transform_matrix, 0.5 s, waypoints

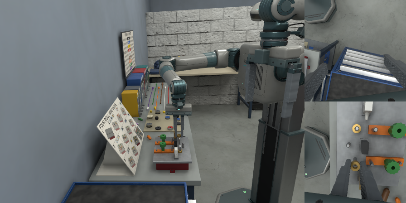R 567 2 129, 0 0 -100, 89 -46 0, 20. L 510 492 448, 0 0 -100, 0 100 0, 128. Base. Camera 994 969 684, -27 -91 -33, -95 30 -5
right matrix: 0.457 0.890 -0.001 0.567 0.890 -0.457 -0.001 0.002 -0.001 -0.001 -1.000 0.129; gripper: 0.020
left matrix: -1.000 0.000 -0.002 0.510 0.000 1.000 -0.002 0.492 0.002 -0.002 -1.000 0.448; gripper: 0.128
base: 0.000 0.000 0.000

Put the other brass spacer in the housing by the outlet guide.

right matrix: 0.460 0.888 -0.001 0.567 0.888 -0.460 -0.001 0.002 -0.002 -0.001 -1.000 0.115; gripper: 0.000
left matrix: -1.000 -0.001 -0.001 0.510 -0.001 1.000 -0.001 0.492 0.001 -0.001 -1.000 0.449
base: -0.001 -0.001 0.000
